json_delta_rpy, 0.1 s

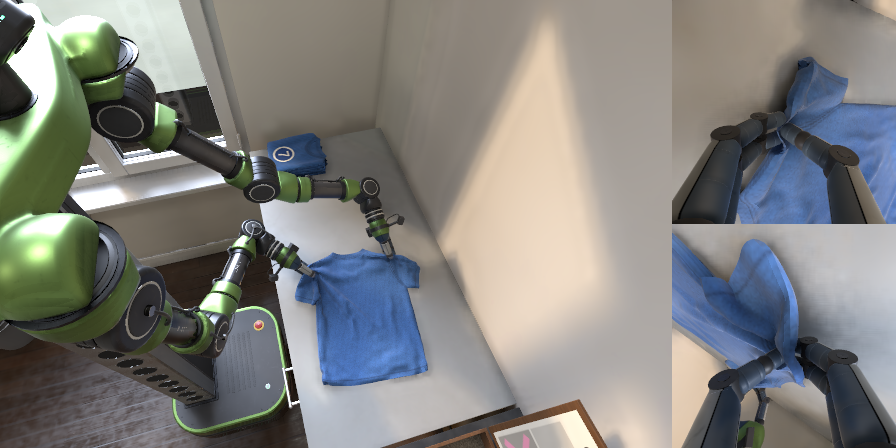R 407 47 829, 57 -22 -79, -41 75 -51, 0, tips 0 -4 141, 12 6 144, -12 7 145. L 678 49 830, 28 -43 -86, -16 -90 40, 0, tips 0 5 142, 12 -7 145, -12 -7 145. Base. Camera 342 -490 1925, 15 54 -83, 97 -25 1

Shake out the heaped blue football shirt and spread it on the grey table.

{"right": {"thumb": {"thumb_x": 0.0, "thumb_y": -2.0, "thumb_z": 1.1}, "index": {"index_x": 0.0, "index_y": 1.7, "index_z": 0.7}, "middle": {"middle_x": 0.0, "middle_y": 1.6, "middle_z": 0.6}}, "left": {"thumb": {"thumb_x": 0.0, "thumb_y": 9.5, "thumb_z": 4.0}, "index": {"index_x": 0.0, "index_y": -7.5, "index_z": 3.0}, "middle": {"middle_x": 0.0, "middle_y": -7.5, "middle_z": 3.0}}}
